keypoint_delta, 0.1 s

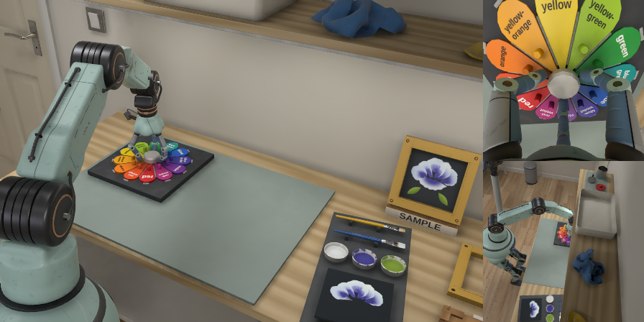R -277 856 1378, 0 100 0, 90 0 43, 59, tips 0 -38 147, 33 19 147, -32 19 147. Base. Camera 912, 1 54 84, 100 -1 0

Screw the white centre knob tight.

R500500500526500475475500525t500500500i500499500m500500500 B500500500
